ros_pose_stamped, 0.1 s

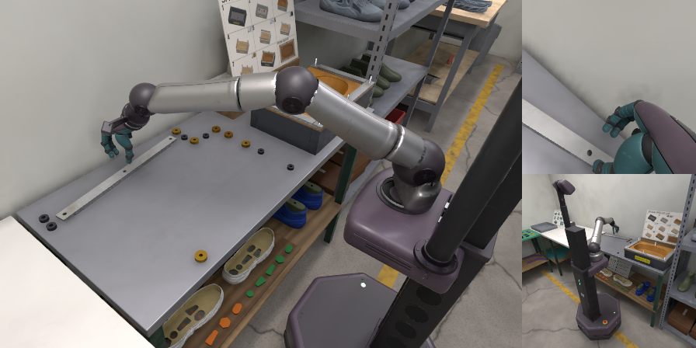R 750 341 888, 2 0 -100, 99 12 2, 41, tips 15 19 125, 23 74 125, 6 75 126, -10 40 66, -22 39 59. Base. Camera 0 777 1509, 42 -65 -64, -81 -59 7
pose: {position: {x: 0.7500, y: 0.3406, z: 0.8879}, orientation: {x: 0.663, y: 0.749, z: 0.006, w: 0.007}}
gripper: {position: 0.0407}
thumb: {thumb_x: 0.0152, thumb_y: 0.0187, thumb_z: 0.1246}
index: {index_x: 0.0235, index_y: 0.0742, index_z: 0.1253}
middle: {middle_x: 0.0058, middle_y: 0.0745, middle_z: 0.1257}
ring: {ring_x: -0.0102, ring_y: 0.0404, ring_z: 0.0661}
little: {little_x: -0.0217, little_y: 0.0389, little_z: 0.0594}
base: {forward: 0.0000, left: 0.0000, turn_left: 0.000}

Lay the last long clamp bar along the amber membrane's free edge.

pose: {position: {x: 0.7490, y: 0.3408, z: 0.8787}, orientation: {x: 0.663, y: 0.749, z: 0.006, w: 0.007}}
gripper: {position: 0.0410}
thumb: {thumb_x: 0.0153, thumb_y: 0.0187, thumb_z: 0.1247}
middle: {middle_x: 0.0057, middle_y: 0.0746, middle_z: 0.1256}
ring: {ring_x: -0.0103, ring_y: 0.0404, ring_z: 0.0662}
little: {little_x: -0.0208, little_y: 0.0390, little_z: 0.0586}
base: {forward: 0.0000, left: -0.0001, turn_left: -0.001}
